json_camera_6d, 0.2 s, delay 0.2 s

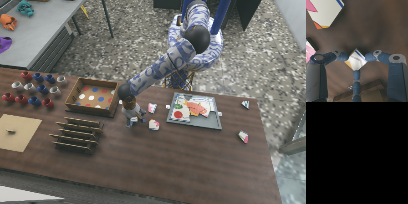R -109 92 818, -1 52 85, -97 22 -14, 43, tips 0 -30 134, 25 14 132, -26 15 133. Base. Camera 753, 0 -53 -85
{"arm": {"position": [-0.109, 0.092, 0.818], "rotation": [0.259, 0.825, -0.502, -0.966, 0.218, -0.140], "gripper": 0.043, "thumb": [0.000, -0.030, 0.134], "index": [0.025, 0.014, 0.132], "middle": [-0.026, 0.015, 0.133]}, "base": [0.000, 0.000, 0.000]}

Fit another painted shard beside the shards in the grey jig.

{"arm": {"position": [-0.046, 0.075, 0.787], "rotation": [0.234, 0.829, -0.507, -0.972, 0.196, -0.127], "gripper": 0.028, "thumb": [0.000, -0.021, 0.130], "index": [0.014, 0.008, 0.126], "middle": [-0.013, 0.008, 0.127]}, "base": [0.000, 0.000, 0.000]}
